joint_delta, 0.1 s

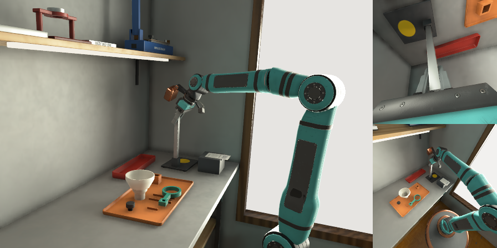R joints -1 -10 106 14 55 -28, 664 55 243, 49 21 -84, -40 91 0, 20. Camera -387 993 503, 71 -68 -19, -69 -72 4

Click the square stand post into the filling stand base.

R500501507503493497480
